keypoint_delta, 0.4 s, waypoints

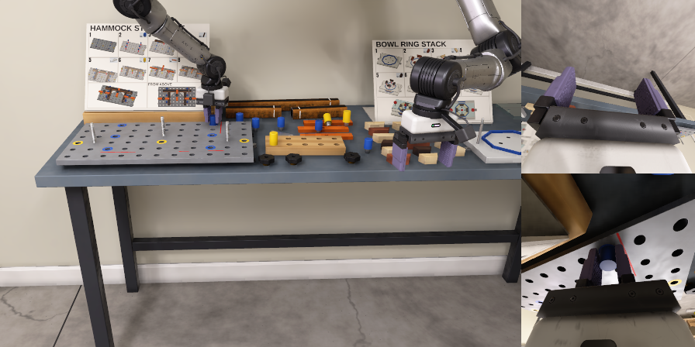R -154 537 1530, 0 100 0, 98 0 -22, 24. L 334 414 918, 0 100 0, -98 0 -20, 94. Base. Camera 593, 0 44 90, 100 0 0

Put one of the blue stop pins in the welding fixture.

R500501500487500503513500497 L500500500 B500500500
